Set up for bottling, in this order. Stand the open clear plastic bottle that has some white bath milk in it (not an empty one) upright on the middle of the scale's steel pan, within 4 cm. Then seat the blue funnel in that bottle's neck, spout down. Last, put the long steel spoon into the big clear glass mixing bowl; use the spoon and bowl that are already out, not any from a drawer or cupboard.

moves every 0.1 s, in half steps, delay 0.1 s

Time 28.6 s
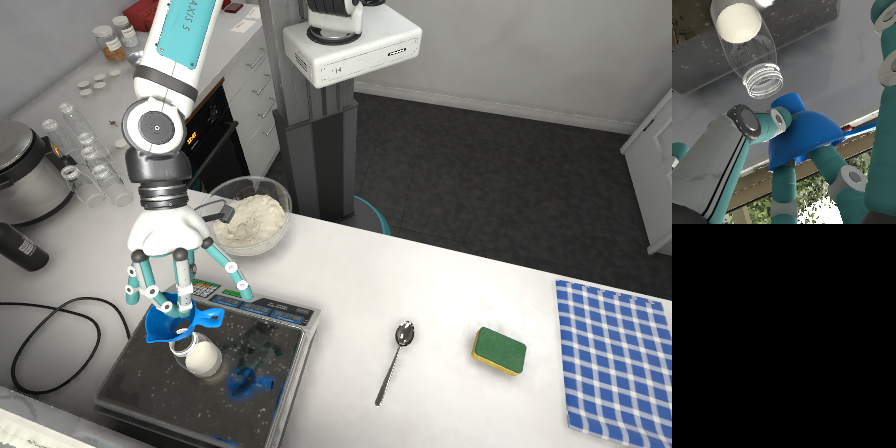C553 R438620300502577436502436423001t500495646i589471645m506508648r494509648l410471645e470521422

R480520495498500500500
R488510499r509490492
hold
hold
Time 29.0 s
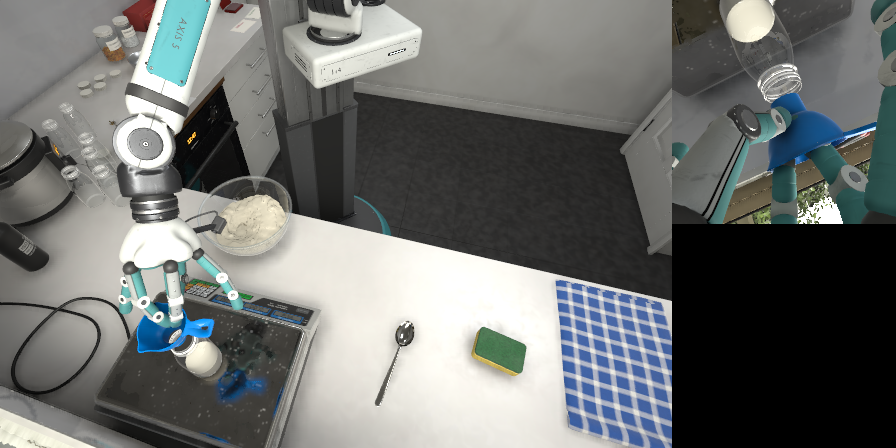C553 R435623299502577436502436423001t500495646i589471645m506508648r494508647l410471645e469524420

hold
hold
Rm490489492
R502496504
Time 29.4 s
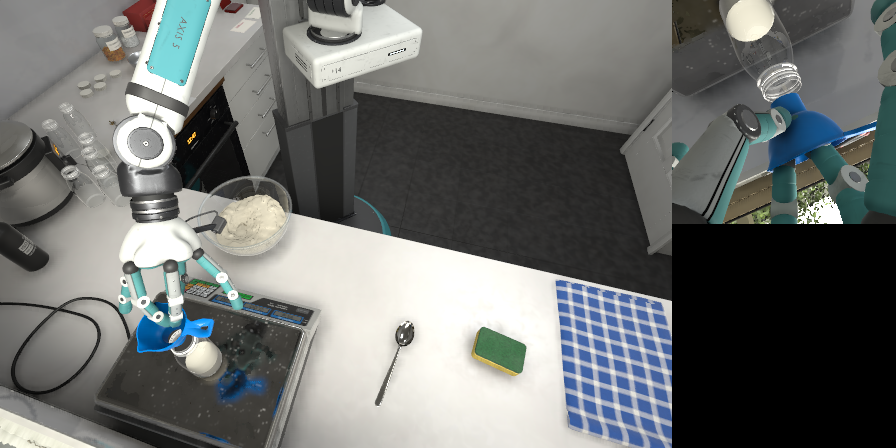C553 R435623299502577436502436423001t500495646i589471645m506508648r494508647l410471645e469524420

R502496506
hold
R502496504
Rr509491493
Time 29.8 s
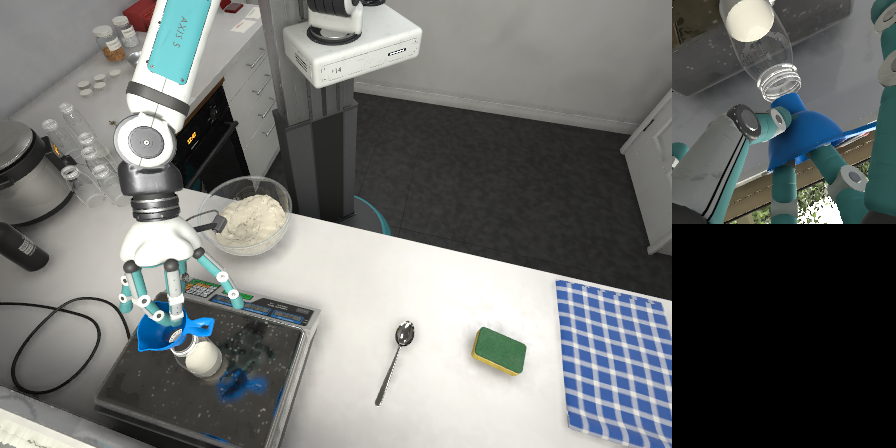C553 R435623299502577436502436423001t500495646i589471645m506508648r494508647l410471645e469524421

Rt501514491
R502498504t501514491
R504500504t501514491
R504506502
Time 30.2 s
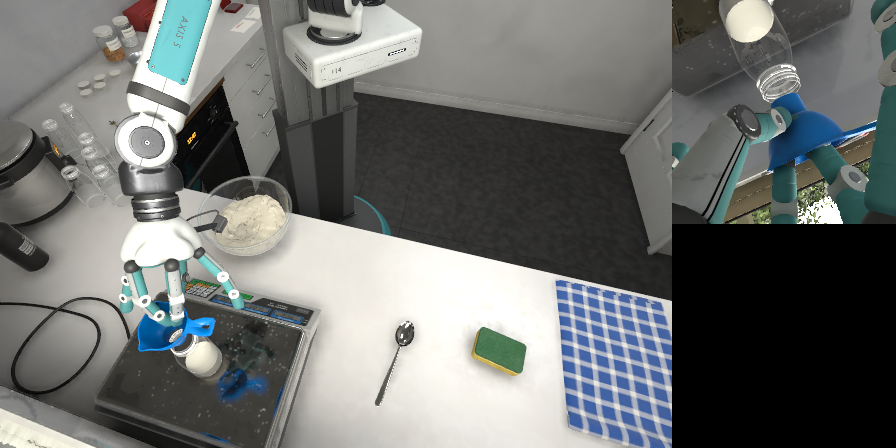C553 R436623299502577436502436423001t500495646i589471645m506508648r494509648l410471645e469524421

R504510502
R502514504
R502514504t501514491
R500510504t501514491
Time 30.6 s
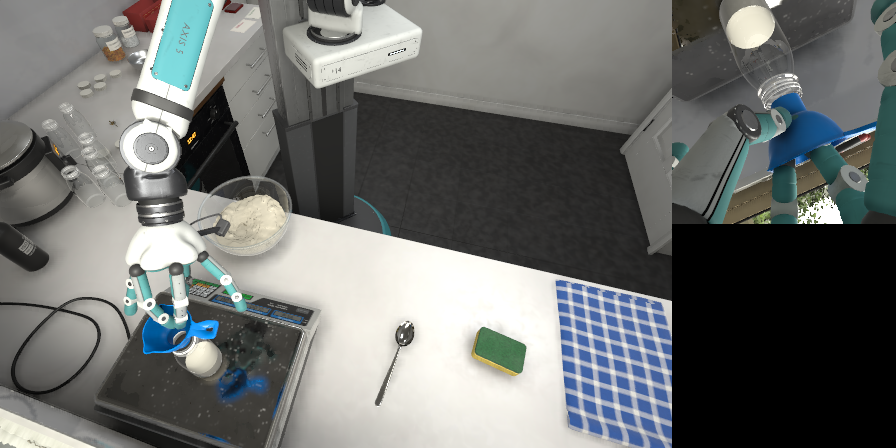C553 R436626299502577436502436423001t500495646i589471645m506508648r494509648l410471645e469525420

Rt501514491
Rt501514491
Rt501514491
Rt501514491
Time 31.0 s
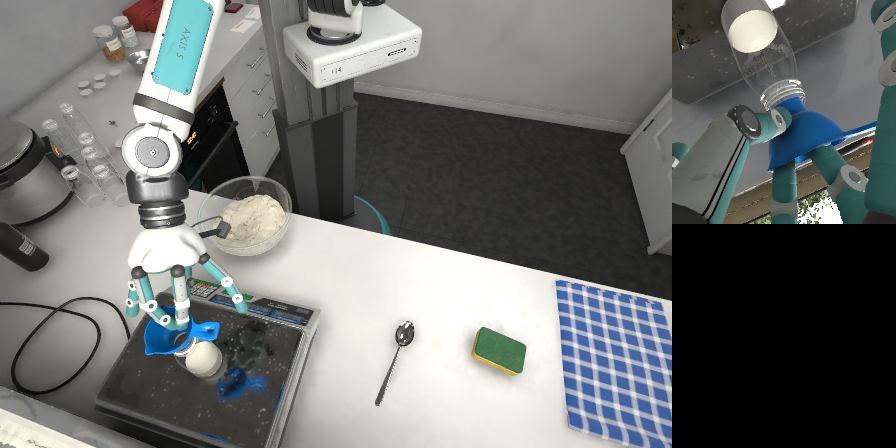C553 R436627299502577436502436423001t500495646i589471645m506508649r494509648l410471645e468525420

R502502504t501514491
R502506502t501514491
R500510502t501514491
R500512502t501514491
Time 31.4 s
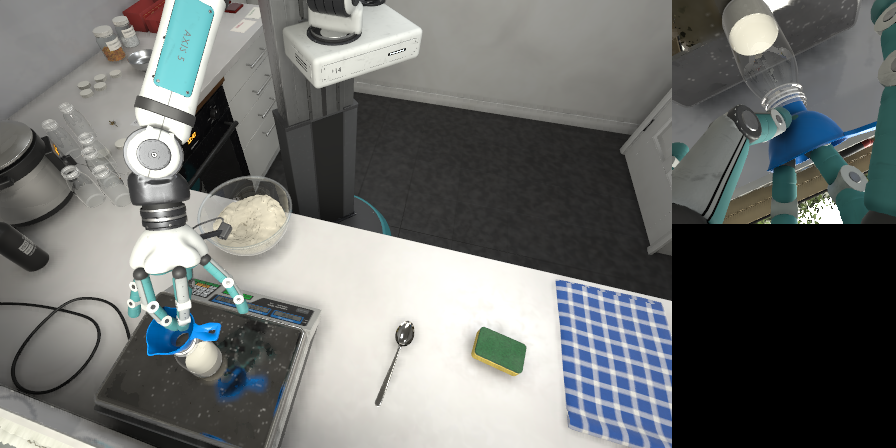C553 R436628299502577436502436423001t500495646i589471645m506508649r494509648l410471645e468526419

R500508504t500507496m495495496r505495497
R502502502t500500499m500499500r500499500
Rt500499500m500501500r500501500
R502496500
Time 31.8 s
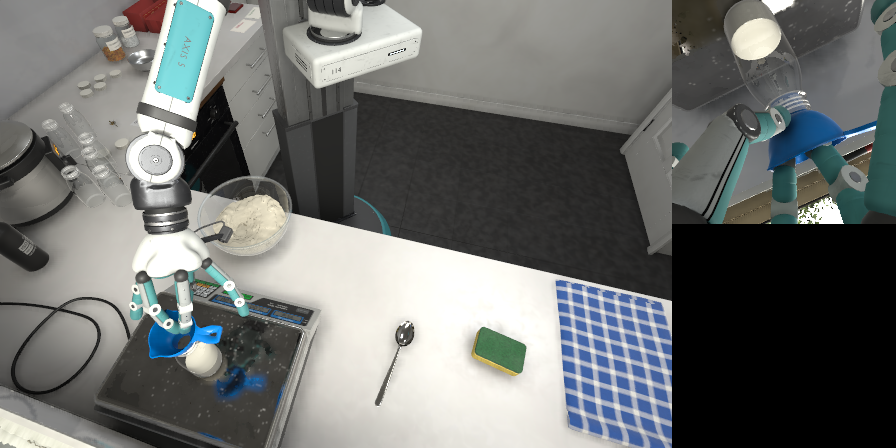C553 R436630299502577436502436423004t500493646i589471645m507509649r494510648l410471645e468527418

Rt500500499m500501499r500501499
R500496500t500499499m500501499r499501499
R500488504t500495499i502499499m503504499r497504499l498499499
R501476512t500490500i512496494m504505499r495506499l488496493
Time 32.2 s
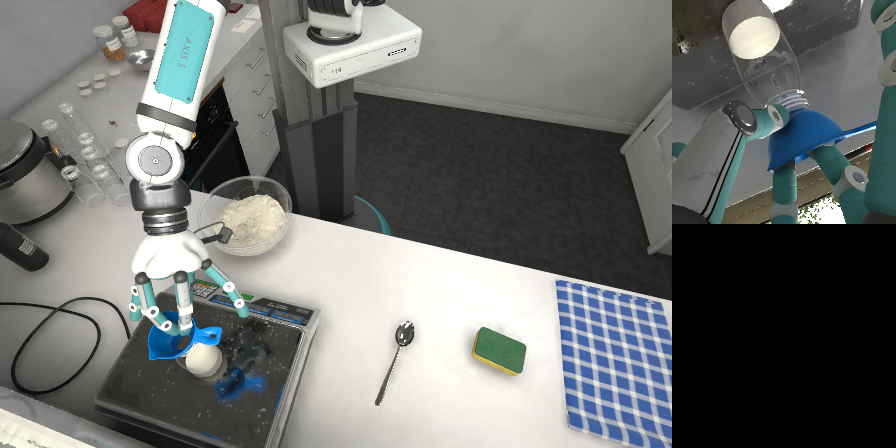C553 R436629298502577436502436423008t500491646i589471645m508511648r492511647l410471645e468527418

R501464518t500488501i516495491m505506499r494507499l483494489
R501458520t500491501i515495490m504505499l483494488
R501458524i511496491r498502500l489496491
R499458526i509497493l493498494
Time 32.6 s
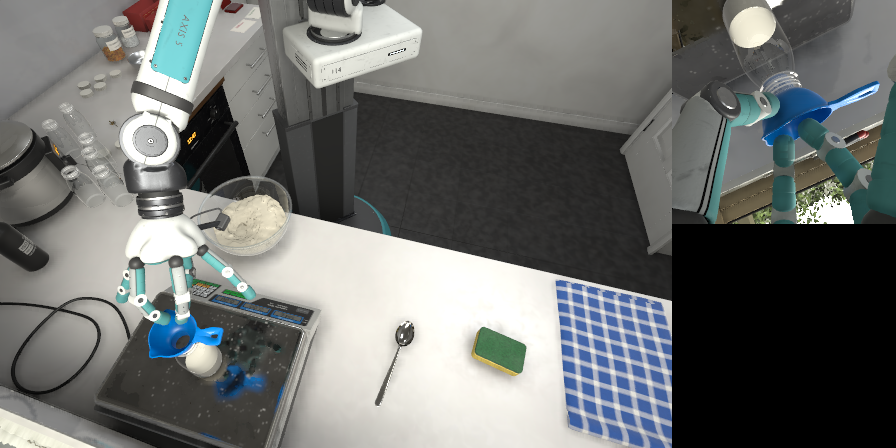C553 R436621302502577436502436423026t500479646i606465635m512517647r487518646l392465633e469521423

R499456532t500499500i506498495l496499496
R500452540l497499498
R500454540i501500499
R501466532i501500499
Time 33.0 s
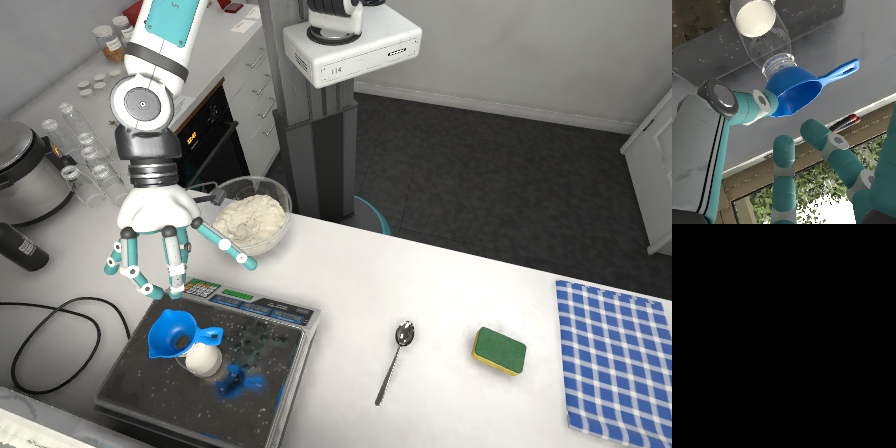C553 R436612309502576436502436424027t500479646i612463630m513518647r487517646l387463629e471514430

R501480518
R500492508
R500496504
hold
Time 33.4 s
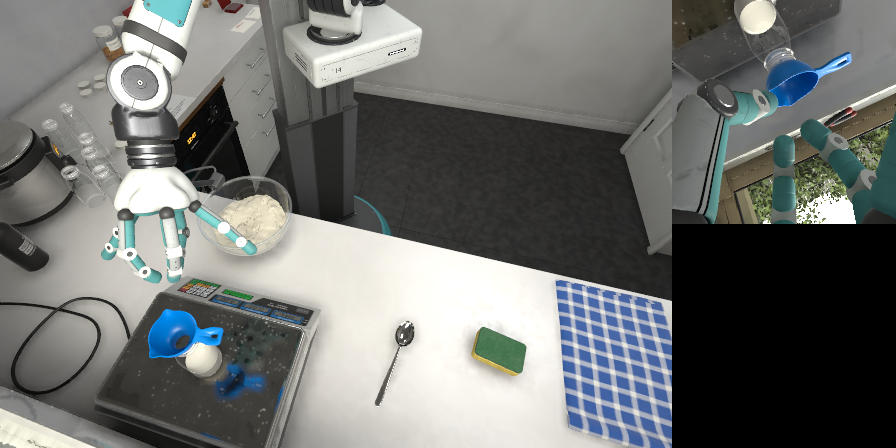C553 R436610311502577436502436423027t500479646i613463629m513518647r487517646l387463629e472512432

hold
Rt500497501i499500501m502503501r498503501l501501501
Rt500480506i493502506m511516505r489516506l507503506
Rt500458507i483506513m526535506r474536506l517505512
Rt500445500i477508515m534547500r466547500l522507514
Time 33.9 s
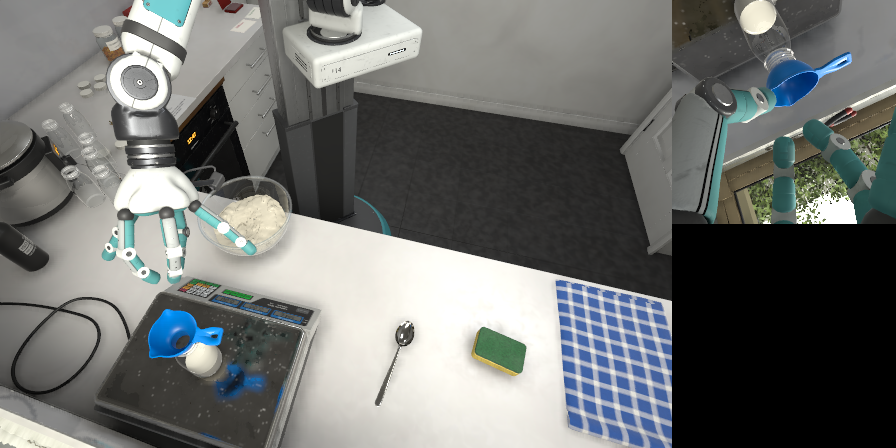C553 R436610311502577436502436423051t500466651i609464633m519527650r481527651l392465633e472512432

Rt500453494i480507511m529540494r471539494l520506511
Ri488504506r483523493l512504506
Rm507510496
hold
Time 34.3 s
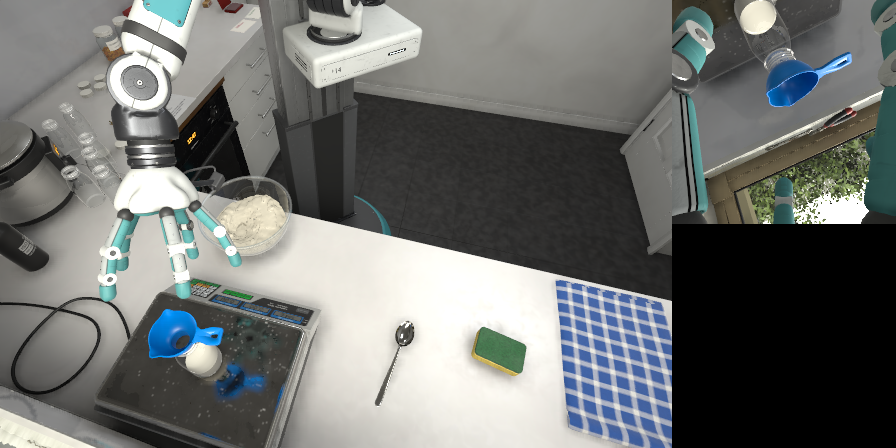C553 R436610311502577436502436423158t500412647i587472646m551571647r449570648l413472646e472512432

hold
R522502499498494504500t500505500i498501500m499499500r501499500l502501500
R546508496498488510500t500510500i495502500m497496500r503496500l505502500
R570512493497484512500t500511500i492502500m495493500r505493500l508503500
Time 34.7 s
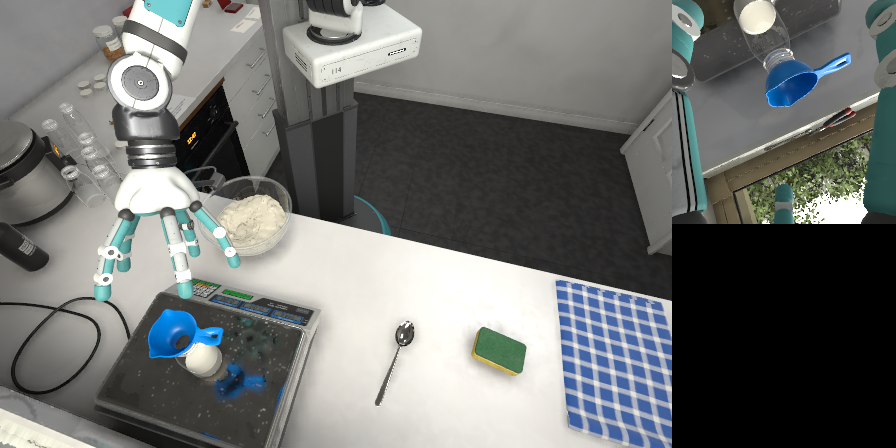C553 R438611311503576436505436424158t500414647i584473647m552572647r448571647l416473647e473511432

R582514490497482514500t500509500i491503500m494492500r506492500l509503500
R588518490497480516500t500506500i490503500m494492500r506492500l510503500
R588520490495478518500t500505500i490503500m494492500r506492500l510503500
R586522490495478520500t500504500i490503500m494491500r506492500l510503500
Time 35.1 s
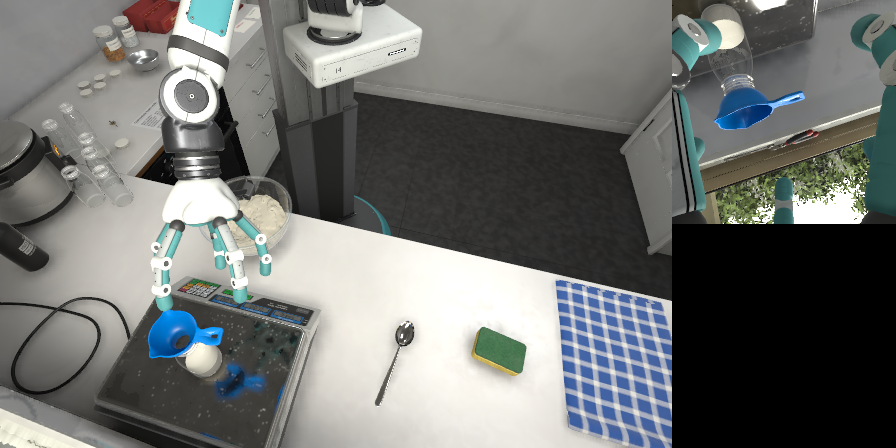C553 R456614308503575434523435427135t500425647i573477647m545562647r455561647l428477647e480511430

R584526492497478522500t500505500i490503500m494491500r507491500l510503500
R582530492497478524500t500506500i489503500m494491500r507491500l511503500
R580534494497480524500t500507500i489503500m494491500r506491500l511503500
R576534494499480526500t500507500i489504500m494491500r506491500l511504500
